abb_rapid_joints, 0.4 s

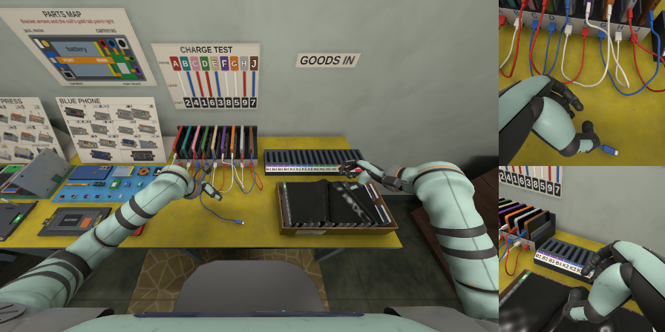R joints -3 44 14 129 90 -86 61, 379 -282 1014, 2 57 -82, 100 -4 0, 14, tips 14 21 90, 14 58 92, 5 37 63. L joints 20 38 -33 122 72 -99 133, 377 100 911, -16 -72 -68, -71 -40 58, 10, tips 14 -23 90, 14 -55 92, 5 -37 62. Torso joints 319. Base. Head 0 49. Camera 98 -1 1442, 62 0 -79, 0 -100 0
T_ROB_R: MoveAbsJ [-2.7,43.6,13.7,129.3,90.3,-86.3,61.0], vmax, fine, tool0;
T_ROB_R: g_MoveTo 13.9;
T_ROB_R: Set_thumb [14.0,20.6,90.2];
T_ROB_R: Set_index [14.5,57.5,91.8];
T_ROB_R: Set_middle [5.3,36.7,62.6];
T_ROB_L: MoveAbsJ [20.3,38.0,-33.0,122.4,71.7,-98.8,132.7], vmax, fine, tool0;
T_ROB_L: g_MoveTo 10.0;
T_ROB_L: Set_thumb [14.4,-23.4,90.3];
T_ROB_L: Set_index [14.5,-55.2,91.6];
T_ROB_L: Set_middle [5.3,-36.7,62.4];
Set_torso [318.6];
Set_base [0.0,0.0,0.0];
Set_head [-0.2,48.7];

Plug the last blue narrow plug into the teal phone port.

T_ROB_R: g_MoveTo 14.1;
T_ROB_R: Set_thumb [14.0,20.5,90.2];
T_ROB_R: Set_index [13.7,57.8,91.0];
T_ROB_R: Set_middle [5.3,36.7,63.1];
T_ROB_L: MoveAbsJ [15.2,39.0,-35.8,124.4,59.7,-87.8,112.6], vmax, fine, tool0;
T_ROB_L: g_MoveTo 9.9;
T_ROB_L: Set_thumb [14.5,-23.2,90.3];
T_ROB_L: Set_index [14.4,-55.4,91.7];
T_ROB_L: Set_middle [5.2,-36.7,62.2];
